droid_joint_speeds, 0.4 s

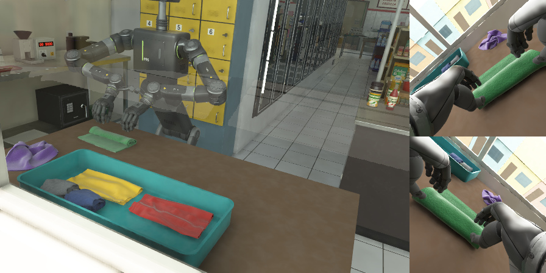R joints 69 29 -102 118 10 -78 97, 430 -18 873, 23 9 -97, 96 14 24, 28, tips 15 26 124, 21 68 125, 4 70 125, -12 71 122, -28 73 109. L joints 49 50 -80 124 7 -66 78, 434 133 874, 23 -8 -97, -96 14 -24, 28, tips 15 -27 124, 21 -70 125, 4 -70 125, -13 -71 122, -28 -72 109. Torso joints 335. Base. Camera 1587 1092 1463, -83 -40 -38, -46 88 9

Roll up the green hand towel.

[-0.14, -0.02, -0.10, -0.09, -0.33, 0.03, 0.08, 0.68, 0.000, 0.000, 0.000, 0.000, 0.003, -0.001, 0.000, 0.000, 0.000, 0.000, 0.000, 0.000, 0.000, 0.000, 0.000, -0.12, -0.02, -0.10, -0.10, -0.34, 0.11, 0.16, 0.68, 0.000, 0.000, 0.000, 0.000, 0.000, 0.000, 0.000, 0.000, 0.000, 0.000, 0.000, 0.000, 0.000, 0.000, 0.000, -0.003, 0.000, 0.000, 0.000]
